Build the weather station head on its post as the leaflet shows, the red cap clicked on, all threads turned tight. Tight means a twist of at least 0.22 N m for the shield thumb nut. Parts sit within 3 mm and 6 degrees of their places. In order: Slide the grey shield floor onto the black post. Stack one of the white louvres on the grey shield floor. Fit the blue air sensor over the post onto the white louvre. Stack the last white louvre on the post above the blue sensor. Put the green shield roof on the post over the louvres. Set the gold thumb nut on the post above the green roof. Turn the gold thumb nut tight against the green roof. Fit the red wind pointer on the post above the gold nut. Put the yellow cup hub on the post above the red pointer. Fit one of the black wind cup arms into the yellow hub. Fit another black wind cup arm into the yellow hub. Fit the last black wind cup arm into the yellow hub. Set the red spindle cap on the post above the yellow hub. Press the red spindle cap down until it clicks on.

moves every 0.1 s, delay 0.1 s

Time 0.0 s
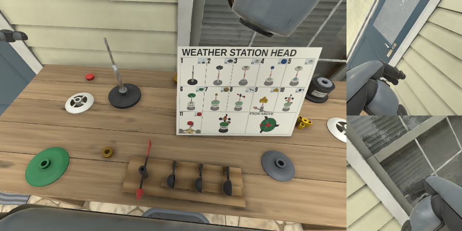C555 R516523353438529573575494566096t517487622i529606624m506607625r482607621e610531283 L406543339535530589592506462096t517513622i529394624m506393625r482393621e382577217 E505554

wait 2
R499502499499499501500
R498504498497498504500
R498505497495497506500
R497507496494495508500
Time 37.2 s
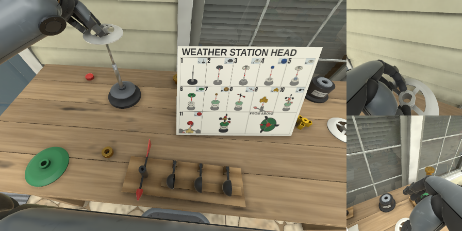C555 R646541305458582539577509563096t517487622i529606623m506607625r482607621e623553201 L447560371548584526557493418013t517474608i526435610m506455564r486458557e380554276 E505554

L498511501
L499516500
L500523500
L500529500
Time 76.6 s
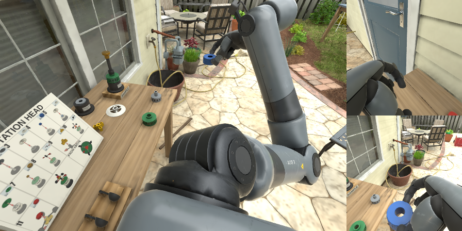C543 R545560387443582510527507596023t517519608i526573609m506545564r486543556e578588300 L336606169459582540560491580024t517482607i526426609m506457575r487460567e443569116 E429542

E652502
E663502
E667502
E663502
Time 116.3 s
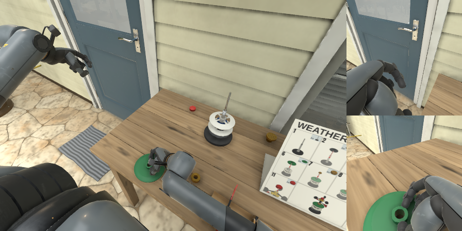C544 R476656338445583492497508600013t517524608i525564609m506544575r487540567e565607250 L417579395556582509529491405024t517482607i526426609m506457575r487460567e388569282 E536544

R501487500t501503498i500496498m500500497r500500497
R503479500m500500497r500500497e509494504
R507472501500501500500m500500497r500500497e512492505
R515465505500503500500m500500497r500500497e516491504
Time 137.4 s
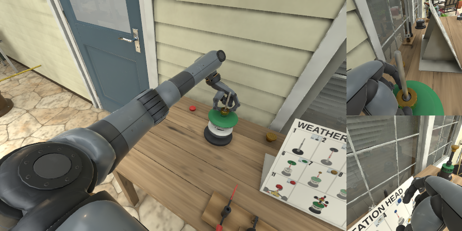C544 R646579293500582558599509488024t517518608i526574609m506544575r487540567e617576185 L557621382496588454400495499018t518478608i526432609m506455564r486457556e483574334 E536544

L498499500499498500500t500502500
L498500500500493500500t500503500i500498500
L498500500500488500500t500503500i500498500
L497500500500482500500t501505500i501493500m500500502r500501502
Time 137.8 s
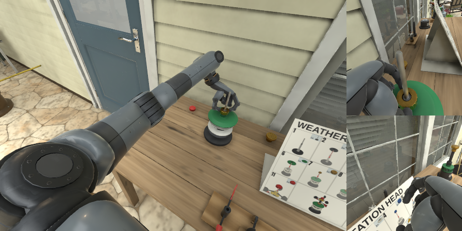C544 R646579293499582558599509488024t517518608i526574609m506544575r487540567e616576185 L557621382500588453400495491021t518480608i526430610m506455564r486457556e480577334 E536544

L497500499500475500500t500504500m500501505r500501505
L496501498499468500500m500500506r500501505
L496501497499463500500i500498499m500500506r500501505
L497500496500459500500m500500506r500501505
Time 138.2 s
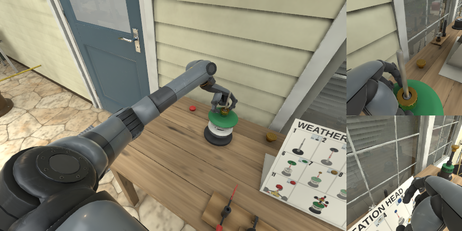C544 R646579293499582558599509488024t517518608i526574609m506544575r487540567e617576185 L556621382518588456412494452028t518484608i527424610m506456569r487458561e465589331 E536544

L498499495500457500500r500501505
L499499495500457499500t499500499m500500503
L500500495500457499500
L501500495500456500500m500500501
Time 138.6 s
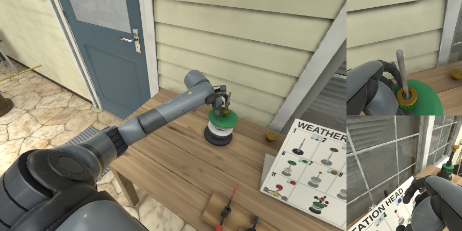C544 R646579293500582558599509488024t517518608i526574609m506544575r487540567e617576185 L555621381541588476458494409028t518484608i527423609m506456574r487459566e452600323 E536544

L501500495499455500500
L502501495499455500500
L503501495500456501500
L503500496500458501500
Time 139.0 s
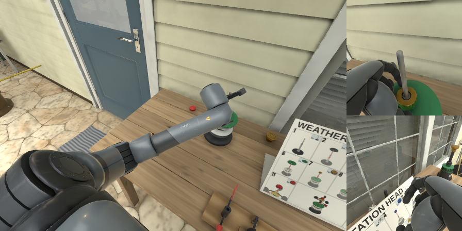C544 R646579293500582558599509488024t517518608i526574609m506544575r487540567e617576185 L555621380548588501515493401028t517484607i527423609m506456575r487459566e460608315 E536544

L503500496500460501500
L504501496500465501500
L503501497499471501500e535490498
L502501498499479501500
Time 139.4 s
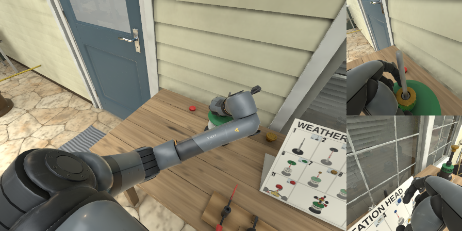C544 R646579293500582558599509488024t517518608i526574609m506544575r487540567e616576185 L556621380540588528567493426028t517484607i527423609m506456575r487459566e477609311 E536544

L502500499500485501500
L501500499500492501500
hold
hold
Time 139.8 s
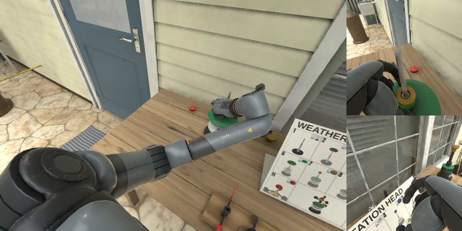C544 R646579293500582558599509488024t517518608i526574609m506544575r487540567e616576185 L556621379531588536582494444028t517484607i527423609m506456575r487459566e486606311 E536544

hold
L499500502499500500500t500495500i499505500
L498500503
L498500502499501500500
L499500501500502500500t500497500i499505500
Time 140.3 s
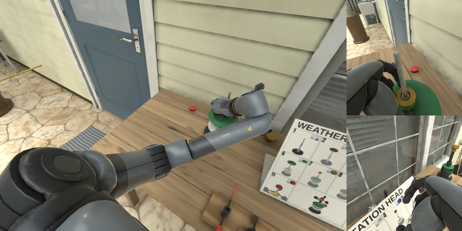C544 R646579293500582558599509488024t517518608i526574609m506544575r487540567e616576185 L556621380531588535582493444025t517482607i527425609m506456575r487459566e486606311 E536544

Li500505500
L500500500500502500500t500500501i500505500
L499500500500506500500t500502500i500500501
L499500500500512500500t500498499i500503499m500500499
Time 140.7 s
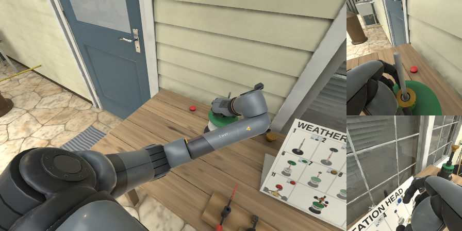C544 R646579293500582558599509488024t517518608i526574609m506544575r487540567e616576185 L556621380532589534581493442019t517479608i526431609m506456575r487459566e485606311 E536544

L499500501500519500500t501494498i500506497m500500497r500500497
L499500502500524500500t501491498i500509496
L499500503500531499500t500496499i499505498m500500497r500500497e465505506
L499500503500537499500m500500497r500500497
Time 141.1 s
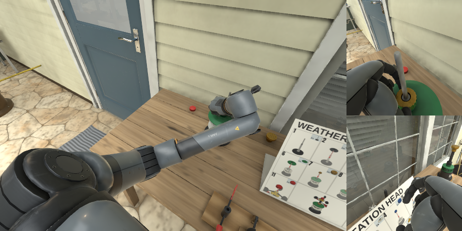C544 R646579293500582558599509488024t517518608i526574609m506544575r487540567e617576185 L555621380538589527567493426018t517478607i526432609m506456573r487459565e477609312 E536544

L499500504500541500500m500500497r500500497
L500500504500543500500i500505499m500500497e463492512
L501500504500544500500i500506498m500500497r500500497
L502500504500544500500t501496499i499507498m500500497
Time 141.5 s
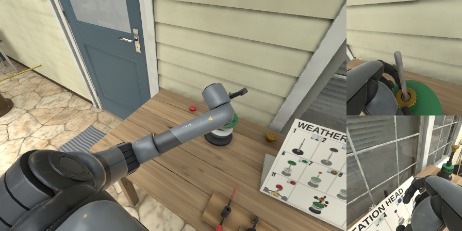C544 R646579293500582558599509488024t517518608i526574609m506544575r487540567e617576185 L556621381547588498509493401017t517477607i526431609m506456569r487459561e460608316 E536544

L502501504500544500500t501495498i499508497m500500497r500499497
L503501504500543500500t501494498i499509497m500500497
L503501503500543500500t501493498i499510497
L503501503500543500500t501492498i499510496m500499498r500499499
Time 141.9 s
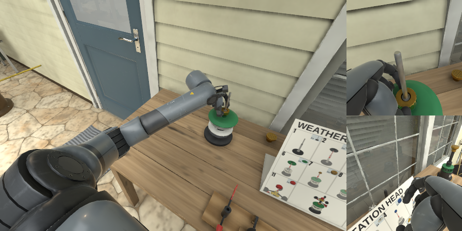C544 R646579293500582558599509488024t517518608i526574609m506544575r487540567e617576185 L556621382538588473453493412017t517477607i526432609m506456566r487459558e454599324 E536544

L504501502499542500500
L504501501500540500500r500499499
L504501500500535499500
L504500500500529500500
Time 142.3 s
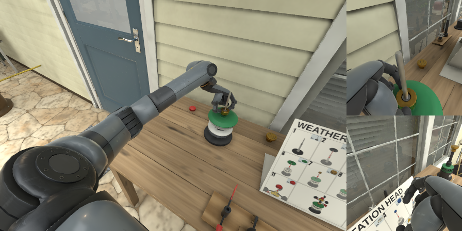C544 R646579293500582558599509488024t517518608i526574609m506544575r487540567e617576185 L557621382512588454407494463017t517477608i526432609m506455563r486458557e466586333 E536544

L503500499500521500500
L502500499500515500500
L501500499500509501500
hold
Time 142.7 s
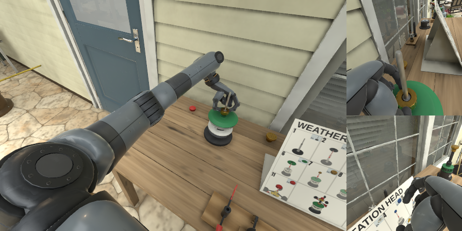C544 R646579293500582558599509488024t517518608i526574609m506544575r487540567e616576185 L557621381498588452400495496018t517477608i526432609m506455563r486457556e482575335 E536544

hold
hold
L500500499500499500500t501496498i500505498
Lt501500500i500501500
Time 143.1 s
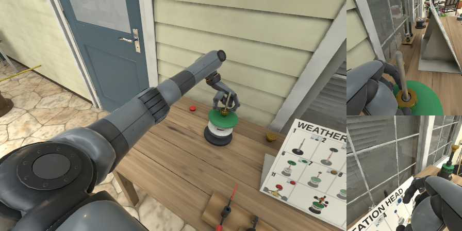C544 R646579293500582558599509488024t517518608i526574609m506544575r487540567e617576185 L557621381496588453400494499017t517477608i526432609m506455563r486457556e484573335 E536544

L500500500500499500500t500501500i500499500
L500500500500498500500t500502500i500498500
L500501499500493500500t500503500i500497500
L499501500500488500500t500503500i500497500
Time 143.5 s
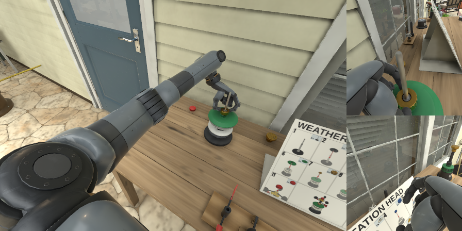C544 R646579293500582558599509488024t517518608i526574609m506544575r487540567e616576185 L557621381497588453400494497019t517478608i526431610m506455563r486457556e483575335 E536544

L497501500500482500500t501508501i501493500m500501504r500501504
L497500500500476500500t501507500m500502507r500501505
L497500499500468500500t500503499m500501508r500501505
L496500498500463500500t500499499m500500507r500501505
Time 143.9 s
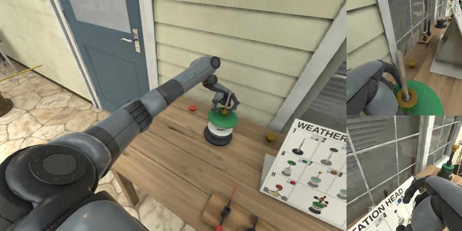C544 R646579293499582558599509488024t517518608i526574609m506544575r487540567e616576185 L557621382506588453403494476027t517484609i526426610m506456565r487458558e469584333 E536544

L496500497499459500500r500501505
L498500496499457500500m500500503r500501504
L499500495500456500500
L499499495500456499500r500500501
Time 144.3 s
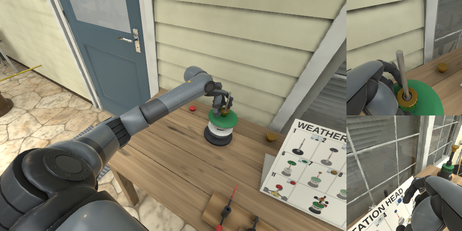C544 R646579293500582558599509488024t517518608i526574609m506544575r487540567e617576185 L556621382533588466438493422029t517484608i527423610m506456574r487459565e453596327 E536544

L500499496500456499500r500500501
L500500497500456500500
L501500496500456501500
L501501496500456501500
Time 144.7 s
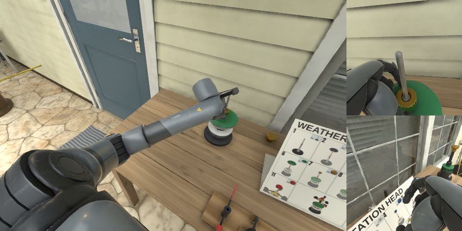C544 R646579293500582558599509488024t517518608i526574609m506544575r487540567e617576185 L555621381548588493498493400028t517484608i527423610m506456574r487460567e456605319 E536544

L502501496500457501500
L502500496499460501500
L503500497499465501500
L502500497500471501500
